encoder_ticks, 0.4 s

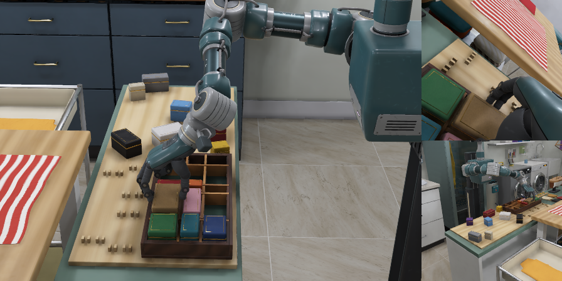R joints 98 5 -108 97 58 -76 101, 522 143 879, -1 0 -100, 100 0 -1, 52, tips 15 12 124, 24 79 125, 6 79 125, -10 43 56, -22 42 51. Torso joints 632. Base. Camera 411 1326 1647, 1 -88 -47, -100 -2 1
3161,2107,822,3157,2708,1186,3194,52,15,12,124,24,79,125,6,79,125,-10,43,56,-22,42,51,632,0,0,2048

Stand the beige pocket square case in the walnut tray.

3161,2107,822,3159,2707,1184,3196,51,15,11,124,24,80,125,7,79,124,-11,43,55,-22,42,51,632,0,0,2048
